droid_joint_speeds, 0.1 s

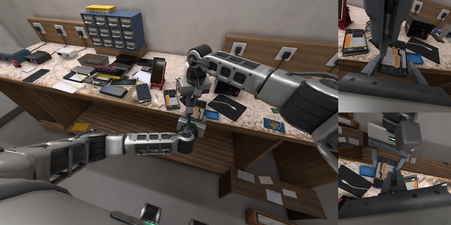R joints 80 -1 -86 55 -100 88 -148, 517 35 119, 0 0 -100, -42 91 0, 11. L joints 36 17 -77 91 -30 -64 -96, 526 6 40, 92 -9 -37, -10 -99 -1, 74. Torso joints 417. Camera 116 21 508, 64 18 -75, 27 -96 0

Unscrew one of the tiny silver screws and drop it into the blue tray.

[-0.13, -0.01, 0.25, 0.02, -0.26, 0.13, 2.17, 1.00, 0.00, 0.00, 0.00, 0.00, 0.00, 0.00, 0.00, 0.42, 0.002]
